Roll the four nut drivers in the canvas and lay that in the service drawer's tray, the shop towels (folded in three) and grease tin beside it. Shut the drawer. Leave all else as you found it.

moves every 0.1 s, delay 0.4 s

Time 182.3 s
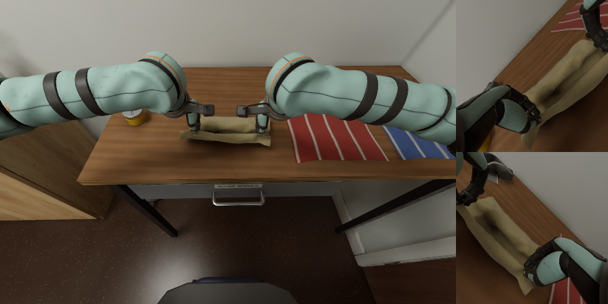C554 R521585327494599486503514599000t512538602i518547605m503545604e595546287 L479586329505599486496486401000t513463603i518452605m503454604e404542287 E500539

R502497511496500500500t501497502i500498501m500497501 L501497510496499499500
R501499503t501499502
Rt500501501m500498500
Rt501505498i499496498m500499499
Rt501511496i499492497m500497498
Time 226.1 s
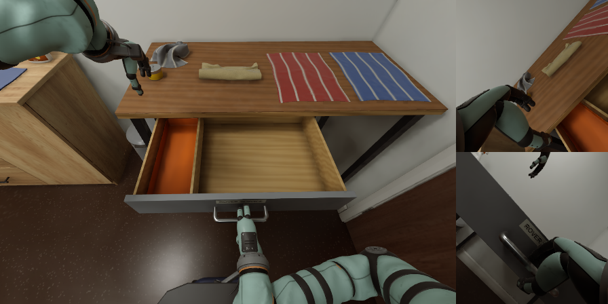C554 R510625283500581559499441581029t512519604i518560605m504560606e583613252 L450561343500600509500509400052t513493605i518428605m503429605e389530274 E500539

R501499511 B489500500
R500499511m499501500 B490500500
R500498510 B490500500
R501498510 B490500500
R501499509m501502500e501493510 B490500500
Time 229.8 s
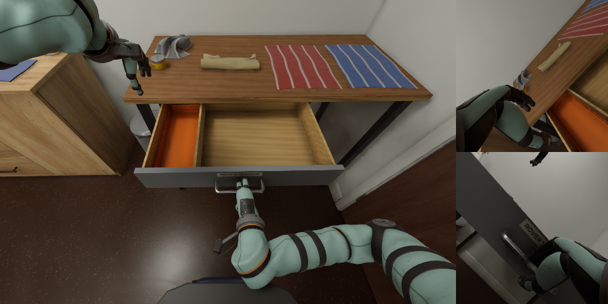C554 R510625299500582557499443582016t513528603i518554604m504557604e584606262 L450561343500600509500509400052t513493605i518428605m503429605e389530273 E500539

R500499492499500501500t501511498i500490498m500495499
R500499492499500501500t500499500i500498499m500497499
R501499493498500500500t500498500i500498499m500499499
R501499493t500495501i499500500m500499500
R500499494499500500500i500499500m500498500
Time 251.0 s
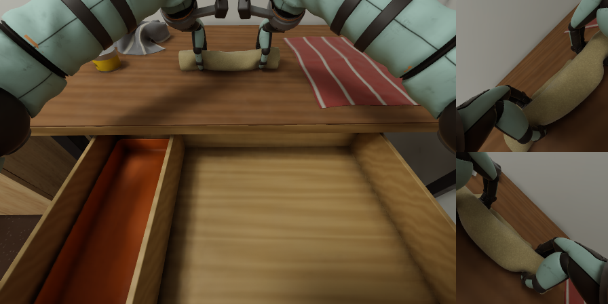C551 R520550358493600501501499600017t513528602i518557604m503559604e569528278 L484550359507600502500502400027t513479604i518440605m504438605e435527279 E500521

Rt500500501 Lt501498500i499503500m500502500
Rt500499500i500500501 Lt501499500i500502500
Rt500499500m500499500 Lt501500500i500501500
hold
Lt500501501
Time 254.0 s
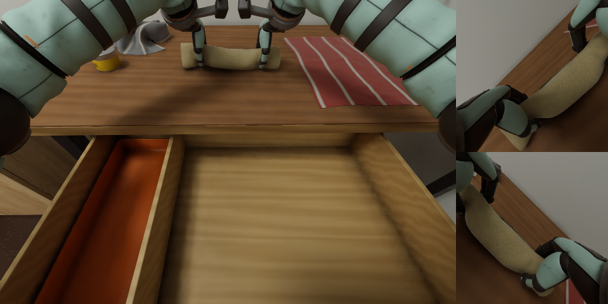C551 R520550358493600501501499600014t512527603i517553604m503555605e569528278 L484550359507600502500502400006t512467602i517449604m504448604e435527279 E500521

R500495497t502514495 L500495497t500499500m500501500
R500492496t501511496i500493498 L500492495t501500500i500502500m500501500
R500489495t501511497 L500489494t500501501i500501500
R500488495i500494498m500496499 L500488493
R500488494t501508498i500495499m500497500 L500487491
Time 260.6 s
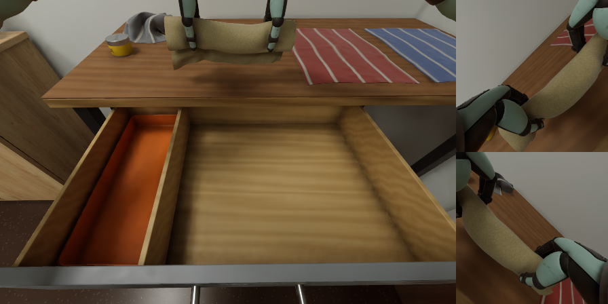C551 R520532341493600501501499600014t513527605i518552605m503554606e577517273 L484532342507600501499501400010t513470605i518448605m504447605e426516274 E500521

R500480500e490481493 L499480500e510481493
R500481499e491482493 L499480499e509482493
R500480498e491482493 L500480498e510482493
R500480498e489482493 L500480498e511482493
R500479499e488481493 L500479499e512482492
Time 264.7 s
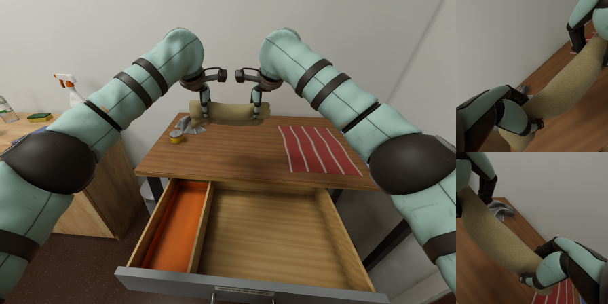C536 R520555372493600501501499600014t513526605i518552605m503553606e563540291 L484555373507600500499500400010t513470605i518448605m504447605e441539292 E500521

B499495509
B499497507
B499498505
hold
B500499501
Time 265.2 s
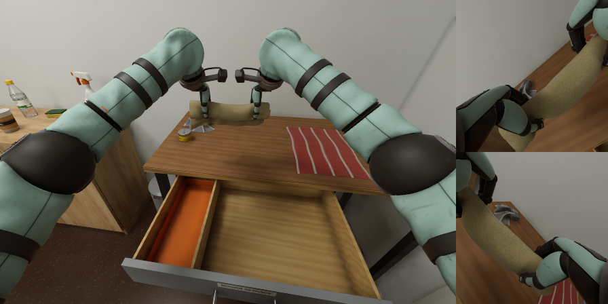C536 R520555372493600501501499600014t513526605i518552605m503553606e563540292 L484555373507600500499500400010t513470605i518448605m504447605e441539292 E500521

B500498503
B499497505
B499497507
B499496510
B498494512
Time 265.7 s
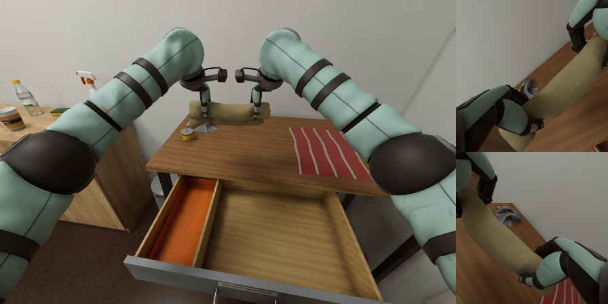C536 R520555372493600501501499600014t513526605i518552605m503553606e563540291 L484555373507600500499500400010t513470605i518448605m504447605e441539292 E500521

B498493514
B498493515
B498492516
B498492516
B497492516
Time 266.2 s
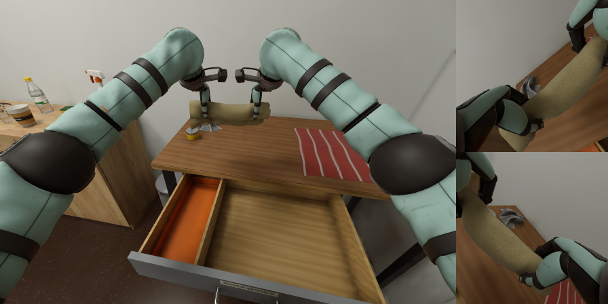C536 R520555372493600501501499600014t513526605i518552605m503553606e563540291 L484555373507600500499500400010t513470605i518448605m504447605e441539292 E500521

B497492516
B498492516
B498493515
B498493513
B498494512
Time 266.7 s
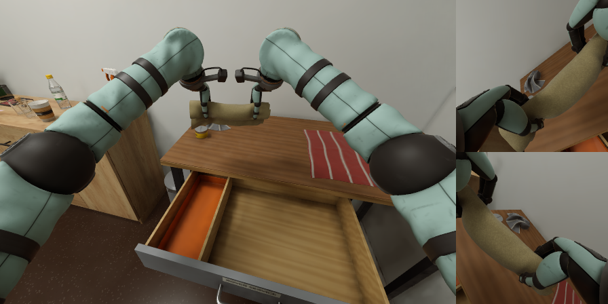C536 R520555372493600501501499600014t513526605i518552605m503553606e563540291 L484555373507600500499500400010t513470605i518448605m504447605e441539292 E500521

B499496510
B499497507
B499497505
hold
B500499501
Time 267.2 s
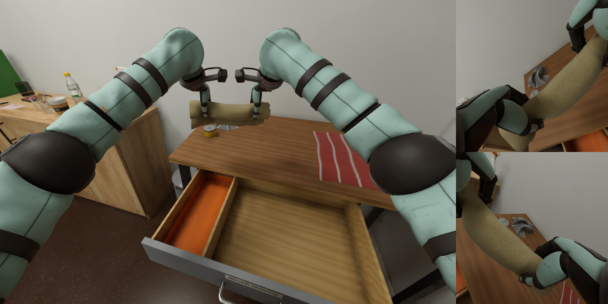C536 R520555372493600501501499600014t513526605i518552605m503553606e563540292 L484555373507600500499500400010t513470605i518448605m504447605e440539292 E500521

B500499502
B499498505
B499496508
B499495510
B498494512
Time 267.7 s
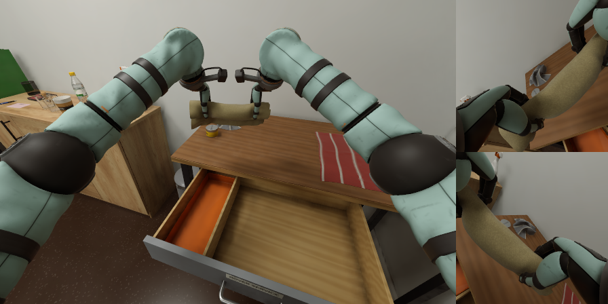C536 R520555372493600501501499600014t513526605i518552605m503553606e563540291 L484555373507600500499500400010t513470605i518448605m504447605e441539292 E500521

B498494514
B498493515
B498492516
B498492516
B497492516
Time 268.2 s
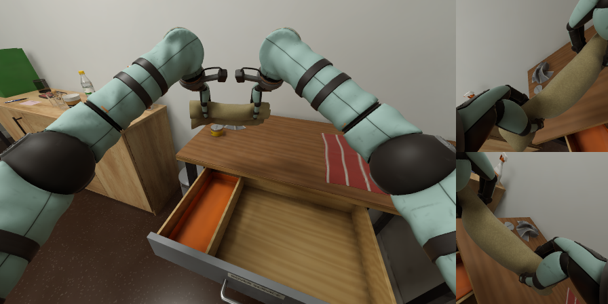C536 R520555372493600501501499600014t513526605i518552605m503553606e563540291 L484555373507600500499501400010t513470605i518448605m504447605e441539292 E500521

B497492516
B498492516
B498493515
B498493514
Rt500503499 B498494512
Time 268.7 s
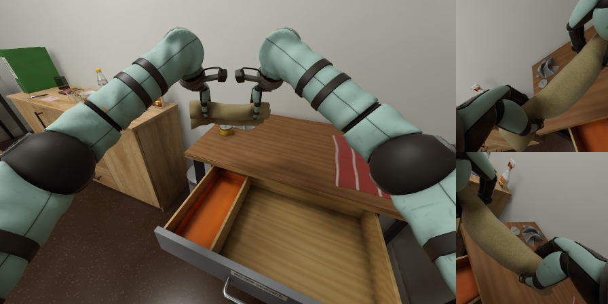C536 R520555372493600501501499600014t513526605i518552605m503553606e563540291 L484555373507600500499500400010t513470605i518448605m504447605e441539292 E500521

B499495510
B499496507
B499498505
hold
B500499501
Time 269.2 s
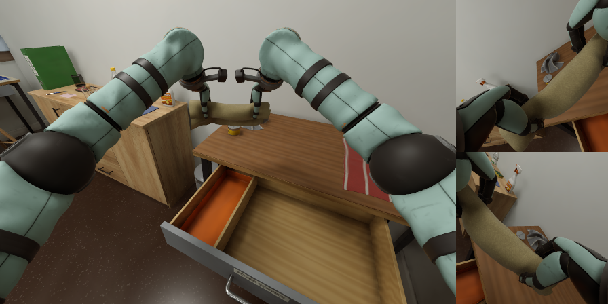C536 R520555372493600501501499600014t513527605i518552605m503553606e563540292 L484555373507600500499500400010t513470605i518448605m504447605e441539292 E500521

B500498503
B499498505
B499497507
B499495510
B498494512
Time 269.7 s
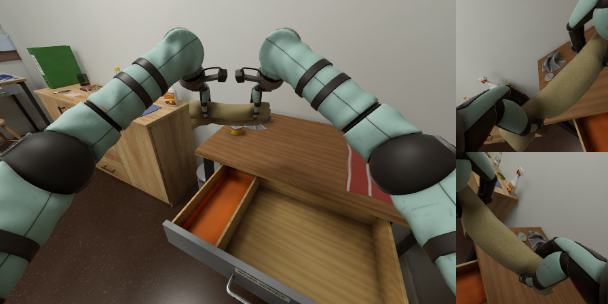C536 R520555372493600501501499600014t513527605i518552605m503553606e563540291 L484555373507600500499500400010t513470605i518448605m504447605e441539292 E500521

B498493513
B498493514
B498493516
B498492517
B497491517
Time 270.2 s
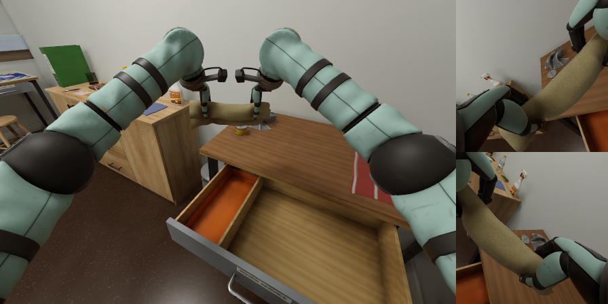C536 R520555372493600501501499600014t513527605i518552605m503553606e563540291 L484555373507600500499500400010t513470605i518448605m504447605e441539292 E500521

B497492516
B498493515
B498493515
B498493514
B498494512
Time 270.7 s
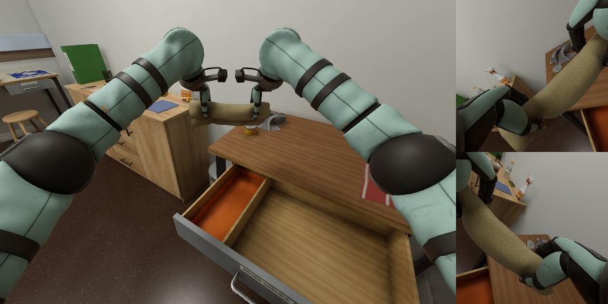C536 R520555372493600501501499600014t513527605i518552605m503553606e563540291 L484555373507600500499500400010t513470605i518448605m504447605e441539292 E500521

B499495510
B499496507
B499498505
hold
B500499501
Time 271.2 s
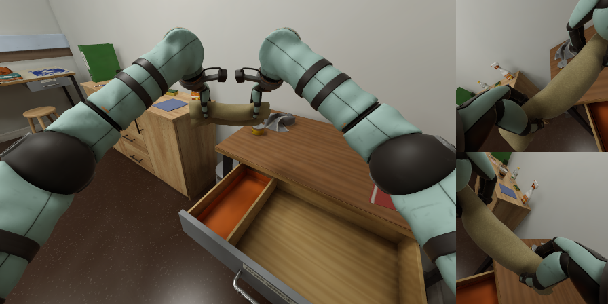C536 R520555372493600501501499600014t513527605i518552605m503553606e563540292 L484555373507600500499500400010t513470605i518448605m504447605e441539292 E500521

B500498503
B499498505
B499497507
B499495509
B498494512
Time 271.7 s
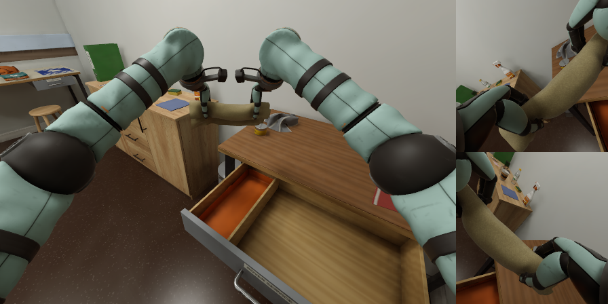C536 R520555372493600501501499600014t513527605i518552605m503553606e563540291 L484555373507600500499500400010t513470605i518448605m504447605e441539292 E500521

B498493514
B498493515
B498493515
B497492516
B497491517
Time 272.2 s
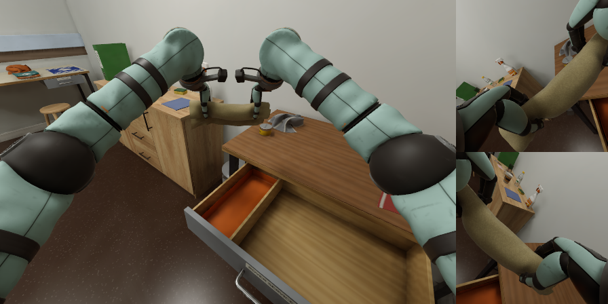C536 R520555372493600501501499600014t513527605i518552605m503553606e563540291 L484555373507600500499500400010t513470605i518448605m504447605e441539292 E500521

B498492517
B498492516
B498493515
B498493514
B498494512
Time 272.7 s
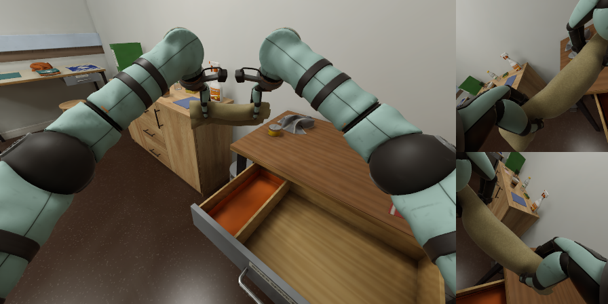C536 R520555372493600501501499600014t513527605i518552605m503553606e563540292 L484555373507600500499501400010t513470605i518448605m504447605e440539292 E500521

B498495510
B499496508
B500497506
hold
B499499501
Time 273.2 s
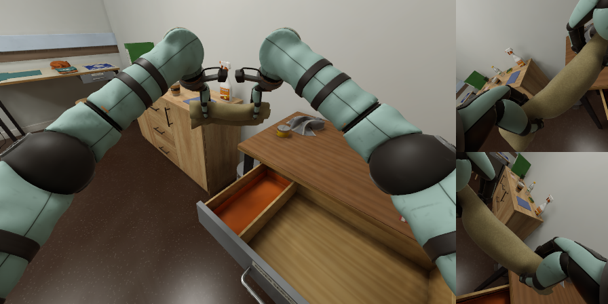C536 R520555372493600501501499600014t513527605i518552605m503553606e563540291 L484555373507600500499500400010t513470605i518448605m504447605e441539292 E500521

B499499502
B499498505
B499496508
B499495510
B499494512
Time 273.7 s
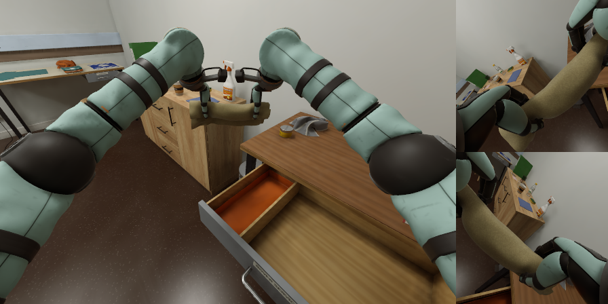C536 R520555372493600501501499600014t513527605i518552605m503553606e563540291 L484555373507600500499500400010t513470605i518448605m504447605e441539292 E500521

B498493513
B497493515
B498493516
B498492517
B498492516
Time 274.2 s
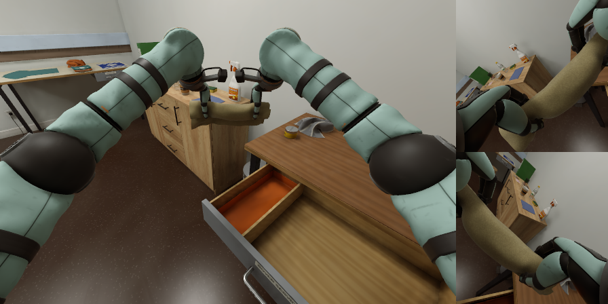C536 R520555372493600501501499600014t513527605i518552605m503553606e563540291 L484555373507600500499500400010t513470605i518448605m504447605e441539292 E500521

B498492515
B498493515
B498494513
B498495511
B498495509
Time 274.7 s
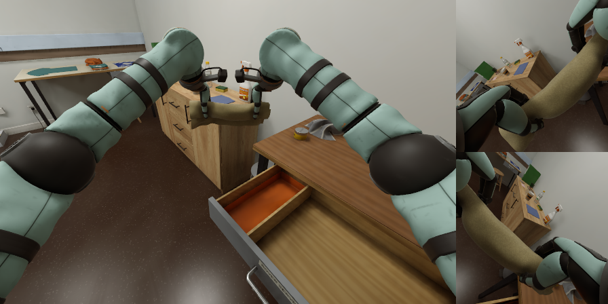C536 R520555372493600501501499600014t513527605i518552605m503553606e563540291 L484555373507600500499500400010t513470605i518448605m504447605e441539292 E500521

B499497506
B500498503
hold
hold
hold
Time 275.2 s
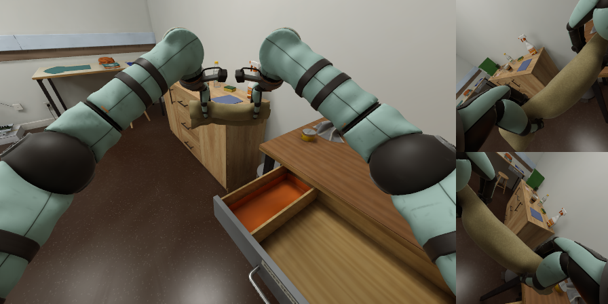C536 R520555372493600501501499600014t513527605i518552605m503553606e563540292 L484555373507600500499501400010t513470605i518448605m504447605e441539292 E500521

hold
hold
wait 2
R501499497500499500500 L501499496500499500500
R503499497499498500500 L502499495500498500500
R506499496499497500500 L505500493500497500500
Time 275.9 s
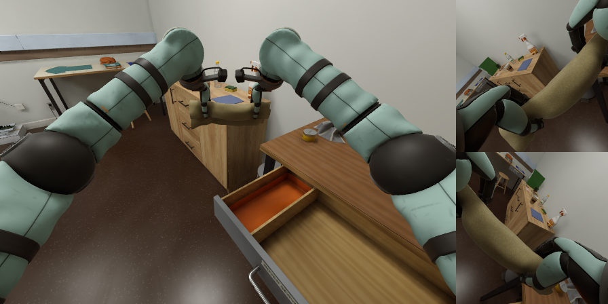C536 R520555372493600501501499600014t513527605i518552605m503553606e563540291 L484555373507600500499500400010t513470605i518448605m504447605e441539292 E500521

R508500495500497500500 L507501490500496500500
R510503494500496500500 L510503487500495500500
R512506493500494500500 L513505485500494500500
R514509492500493500500 L515508484499493500500
R517511491500492500500 L517511482499493500500
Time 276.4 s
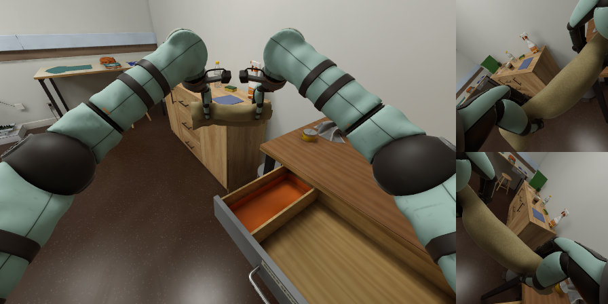C536 R523556371493600500496500600014t513527605i518552605m503553606e566541291 L487556370507600501504501400010t513470605i518448605m504447605e440540292 E500521

R518514491500491500500 L519515480500492500500
R518518491500491500500 L520518479500491500500
R519521491500490500500 L521520478500490500500
R519523490499490500500 L522523477499490500500
R519525490499490500500 L522525478499490500500
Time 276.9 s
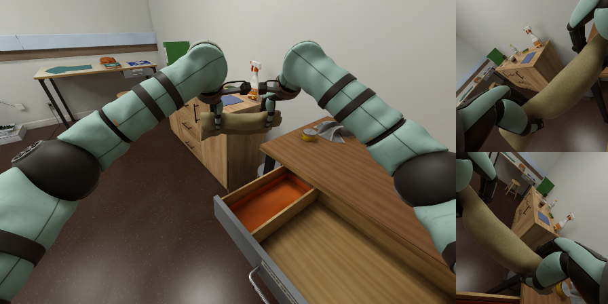C536 R531562368493600499483499599014t513527605i518552605m503553606e578548290 L495563362507600502517501401010t513470605i518448605m504447605e441544293 E500521

R518526491500490500500 L522526478500490500500
R518528491500490500500 L522528478500490500500
R517528490499490500500 L521528479500490500500
R515527491499491500500 L520527481500491500500
R514526492500492500500 L519526482499492500500
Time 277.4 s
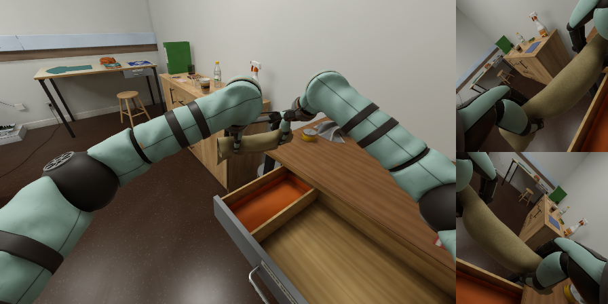C536 R541577364494600498465499594014t513527605i518552605m503553606e590559285 L507577351506600503535501406010t513470605i518448605m504447605e447549293 E500521

R512523492500493500500 L516523484499493500500
R510521493500494500500 L514520485500494500500
R508517494500495500500 L511517488500495500500
R506513495500496500500 L508514490500496499500
R504508496500497500500 L506509492500497499500
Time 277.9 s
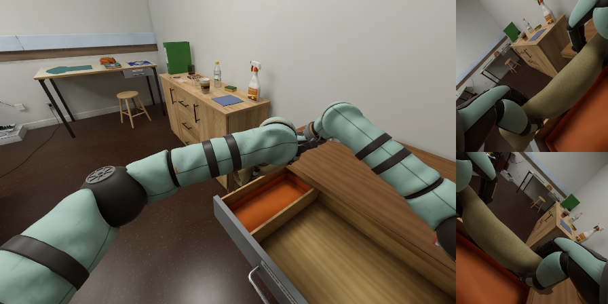C536 R550593359494600497449500586014t513527605i518552605m503553606e598569279 L519593341505600504551500414010t513470605i518448605m504447605e458555291 E500521

R502505497 L503504495
L501500497500499500500
hold
hold
hold
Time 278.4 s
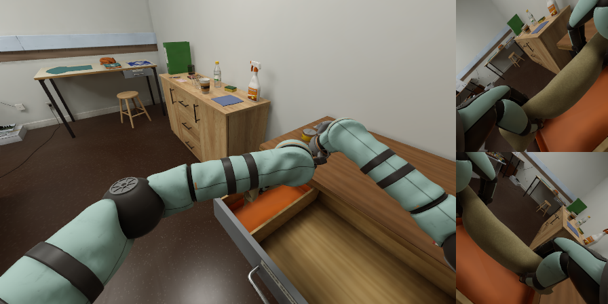C536 R553600358494600496444499583014t513527605i518552605m503553606e600574276 L523600337506600504556500417010t513470605i518448605m504447605e463559290 E500521

hold
L498498499
R498497498 L497498499
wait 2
R499498499 L499497498
hold
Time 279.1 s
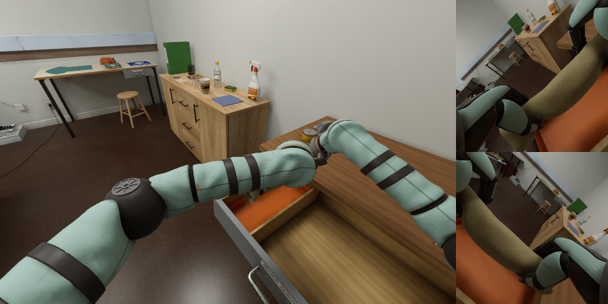C536 R553600358494600496444500583014t513527605i518552605m503553606e600574276 L523600338506600504557500418010t512470605i518448605m504447605e463559289 E500521

E496509
E484532
E469560
E459579
E460577
L499498498 E472554
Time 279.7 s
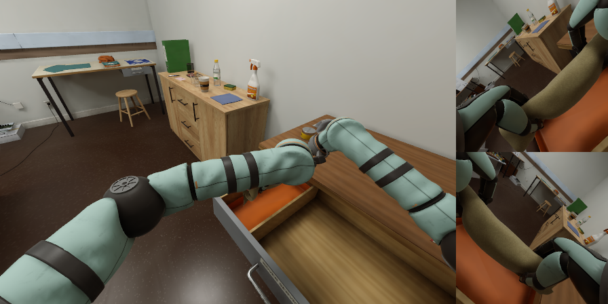C540 R548598360494600496441500581014t513527605i518552605m503553606e598572281 L519598339505600504559500420010t512470605i518448605m504447605e461557289 E498525

hold
hold
hold
hold
hold
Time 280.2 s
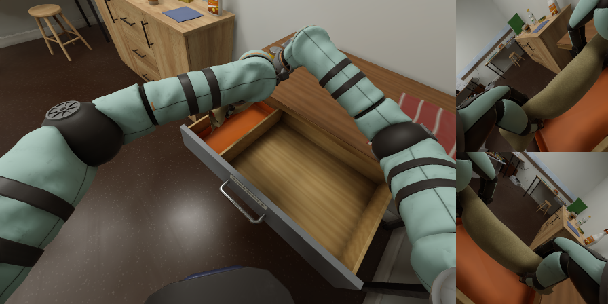C557 R526591370495600495429500571014t513527605i518552605m503553606e588565299 L500591344505600505571500430010t512470605i518448605m504447605e451550286 E489542

hold
R500502498 L499502498
R500507498 L500507498
R500513498 L500513498
R501518498 L500518497
R501522498 L501523497
R501525498 L501524498
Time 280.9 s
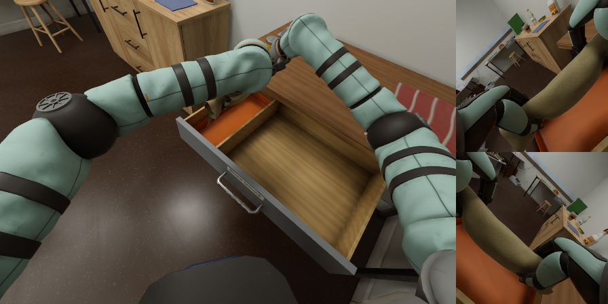C558 R525592370495600495429500570014t513527605i518552605m503553606e587566299 L500592344505600505571500430010t512470605i518448605m504447605e451551286 E488543

R501524498 L500524498
R500522498 L500523498
R500521499 L500521499
R499518500 L499518499
R498513501500500499500 L497513501
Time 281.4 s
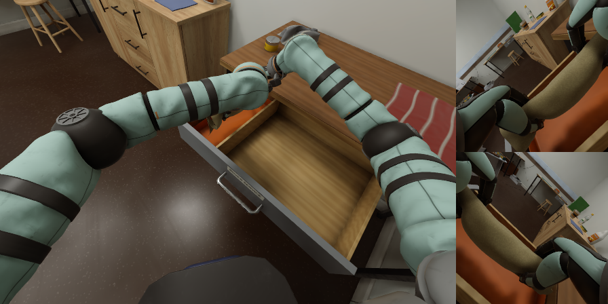C558 R526605370495600495429500570014t512527605i518552605m503553606e587572297 L501604344505600505571500430010t512470605i518448605m504447605e452558284 E488543

R497509502499500499500 L496509502500500499500
R496505503499500498500 L495506502499500498500
R495504503499500498500 L495504503498500498500
R494504503498500498500 L495504503498500498500
R495504503498500498500 L495504503498500497500
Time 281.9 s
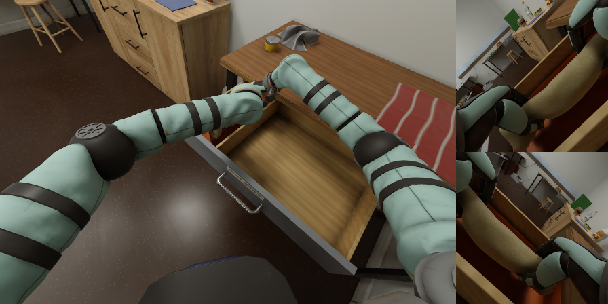C558 R526616371495600494429501570014t512527605i518552605m503553606e584577296 L500616345505600504571499430010t512470605i518448605m504447605e454563283 E488543

R496504502499500498500 L495503502
R497502501499500498500 L496502501499500499500
hold
R499498499 L499499498
hold
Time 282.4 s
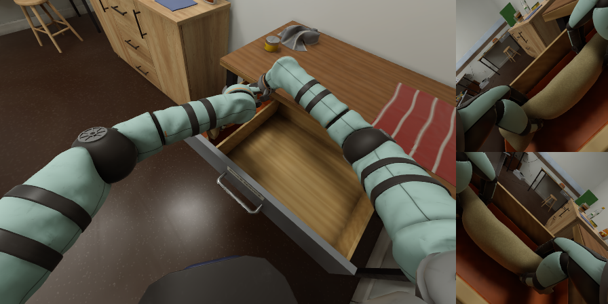C558 R524619373499600491429505570014t512527605i518552605m503553606e579576299 L498619347509600501571494430010t512470605i518448605m504447605e453564283 E488543

hold
R501492497500500499500 L501492497499500499500
R503487496499500498500 L503487496498500498500
R505484495497500497500 L505484494497500497500
R506483494496500496500 L506483493496500496500
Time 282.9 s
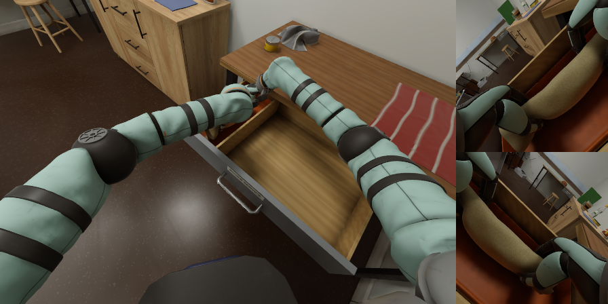C558 R523620373500599490429507570014t512527605i518552605m503553606e577576299 L498620348509600500571493430010t512470605i518448605m504447605e453564283 E488543

R508486492495500495500 L506486492496500495500
R508489490494500494500 L507489491495500494500e499494502
R507491491495500495500 L507492491495500494500e500495501
R505493493496500496500 L505494492496500496500
R503496495 L502495495498500498500
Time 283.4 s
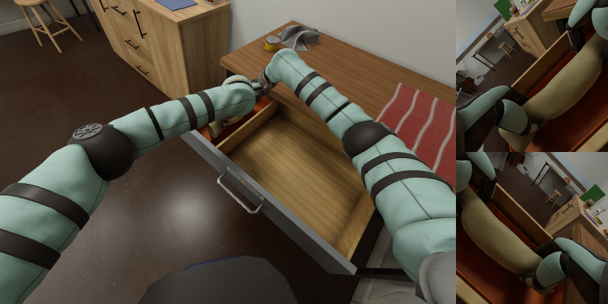C558 R526614371505599485429514569013t512527605i518552605m503553606e579571300 L501614346515599495571486431010t512470605i518448605m504447605e452562283 E488543

L500497497499500499500
hold
R499497499
hold
hold
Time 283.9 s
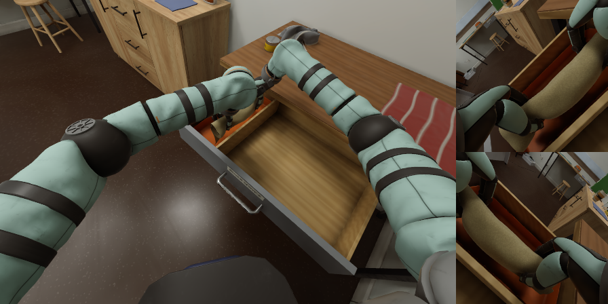C558 R530612368512597478431524568013t512527605i518552605m503553606e580569301 L504612342522597488569476432010t512470605i518448605m504447605e452560284 E488543

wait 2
R498501500499500499500 L498501500500500499500
R495504502499500498500 L496504502499500499500
R491505505 L491505505499500499500
R488506509 L488506508
R487507510502500501500 L487507510502500501500
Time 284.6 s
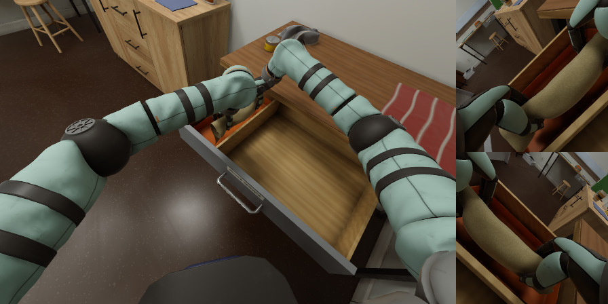C558 R529612368512597478431524568013t512527605i518552605m503553606e579569301 L504612343522597488569476432010t512470605i518448605m504447605e452561284 E488543

R488507509503500503500 L487508510503500503500
R492507507504500504500 L491507507504500504500
R494506504505500504500 L494505503504500504500
R496504501504500503500 L496504501504500503500
R498502500503500502500 L497503500503500502500
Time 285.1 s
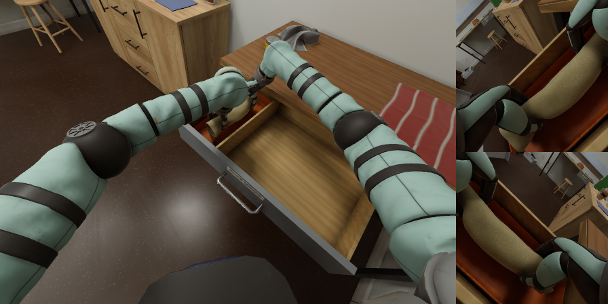C558 R524617373512597478431524568013t512527605i518552605m503553606e570569303 L499616347522597488569476432010t512470605i518448605m504447605e452562283 E488543

L497500499502500501500
R499498499501501501500
L499498498
hold
hold
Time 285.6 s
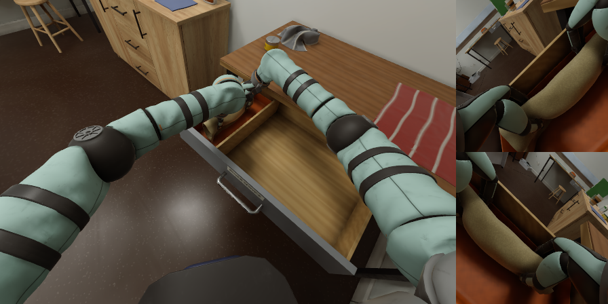C558 R522620376507598484429516569013t512527605i518552605m503553606e570572303 L496620350516598494570484431010t512470605i518448605m504447605e452564283 E488543

hold
hold
hold
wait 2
L499498498500500501500
R500499497501500501500 L499499498501500501500
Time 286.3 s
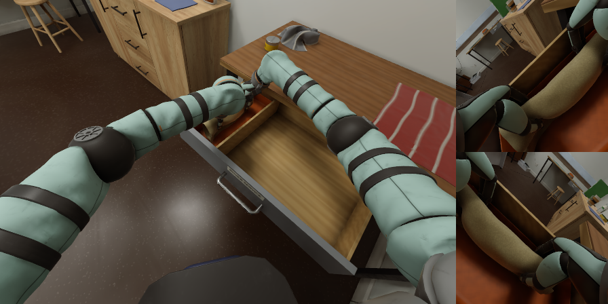C558 R522620376506599484430515570013t512527605i518552605m503553606e570572302 L496620350516599494570484431010t513470605i518448605m504447605e452564283 E488543

R500500497502500502500 L499500498502500501500
R500501498503500502500 L500502498502500502500
R500502498503500502500 L500502498503500503500
R499502498502500503500 L500502497503500503500
R499502498502500502500 L499502497502500502500
R499502498 L499501498501500501500
R500501498501500501500 L499501498501500501500
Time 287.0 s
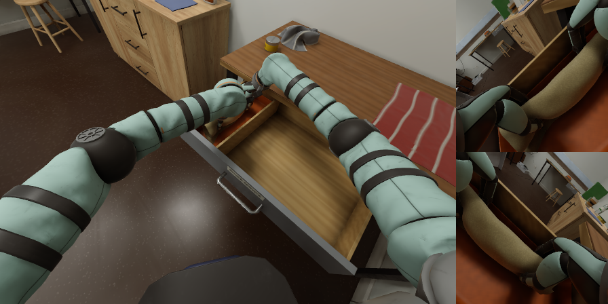C558 R522622376503599487429511570013t512527605i518552605m503553606e572574301 L496622350513599497571488430010t512470605i518448605m504447605e454564283 E488543

R500500498 L499500498
R500500498501500501500 L499500498501500501500
R499501498501500501500 L499500498
R500501498 L499500498501500500500
R500500498501500501500 L499500498501500500500
